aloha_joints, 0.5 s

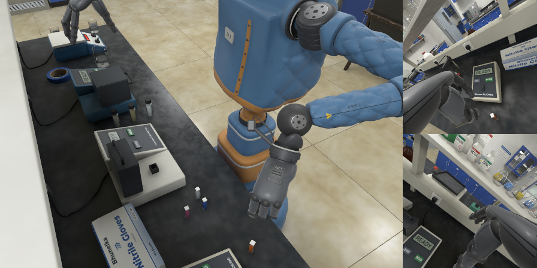R joints 99 13 -67 78 58 -97 56, 595 -48 433, 0 0 -100, 100 0 0, 96, tips 17 -13 122, 29 106 124, 6 107 125, -18 107 121. L joints 67 96 -77 118 50 -63 73, 412 540 203, 1 0 -100, -80 -60 -1, 13, tips 17 -24 123, 25 -65 124, 6 -44 75, -13 -40 66. Torso joints 456. Camera 714 810 800, -35 -64 -69, -88 48 0
[1.177, 1.674, -1.344, 2.064, 0.874, -1.093, 1.272, 0.14, 0.017, -0.024, 0.123, 0.025, -0.065, 0.124, 0.006, -0.044, 0.075, -0.013, -0.040, 0.066, 1.731, 0.235, -1.168, 1.357, 1.013, -1.693, 0.980, 1.00, 0.017, -0.013, 0.122, 0.029, 0.106, 0.124, 0.006, 0.107, 0.125, -0.018, 0.107, 0.121, 0.456]

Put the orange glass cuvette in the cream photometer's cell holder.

[1.043, 1.550, -1.448, 1.960, 0.648, -1.070, 1.604, 0.18, 0.017, -0.023, 0.124, 0.026, -0.069, 0.125, 0.006, -0.044, 0.075, -0.013, -0.040, 0.067, 1.731, 0.236, -1.168, 1.359, 1.013, -1.694, 0.981, 1.00, 0.017, -0.013, 0.122, 0.029, 0.106, 0.124, 0.006, 0.107, 0.125, -0.018, 0.107, 0.121, 0.456]
